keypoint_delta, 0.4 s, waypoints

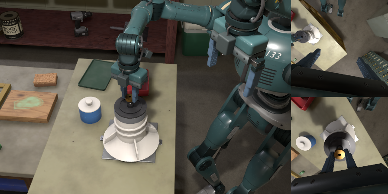R -42 770 826, 1 100 0, 86 -1 -50, 30. L 193 470 576, 0 100 0, 52 0 -86, 110. Base. Camera 1002, 1 68 73, 100 -1 0

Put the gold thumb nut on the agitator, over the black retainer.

R501503500524499485475500517 L500500500 B500500500
